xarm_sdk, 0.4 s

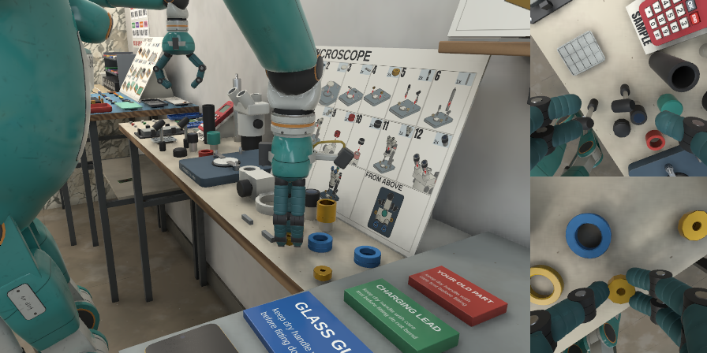R 343 -421 34, -1 -1 -100, -59 -80 2, 14, tips 0 -16 145, 12 14 147, -12 16 147. L 428 295 172, 0 0 -100, 86 -51 0, 57, tips 0 38 136, 12 -37 137, -12 -37 137. Base. Camera 34 -898 305, 46 83 -31, 87 -49 0
right.set_servo_cartesian([343.1, -421.2, 33.5, 179.1, 0.3, -36.5])
right.set_gripper_position(97)
right.move_thumb(0.0, -16.3, 145.1)
right.move_index(11.5, 14.5, 146.5)
right.move_middle(-11.5, 15.8, 146.5)
left.set_servo_cartesian([427.9, 295.2, 171.9, -179.8, 0.0, 59.6])
left.set_gripper_position(387)
left.move_thumb(0.0, 37.9, 135.7)
left.move_index(11.5, -36.9, 136.8)
left.move_middle(-11.5, -36.5, 136.7)
base.move(0.0, 0.0, 0.0)

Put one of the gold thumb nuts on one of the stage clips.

right.set_servo_cartesian([343.3, -420.8, 62.7, 179.1, 0.3, -36.5])
right.set_gripper_position(2)
right.move_thumb(0.0, -8.4, 142.3)
right.move_index(11.5, 8.4, 144.4)
right.move_middle(-11.5, 8.9, 144.6)
left.set_servo_cartesian([427.7, 295.0, 172.0, -179.8, 0.0, 59.6])
left.set_gripper_position(389)
left.move_thumb(0.0, 37.8, 135.2)
left.move_index(11.5, -37.2, 136.9)
left.move_middle(-11.5, -36.8, 136.7)
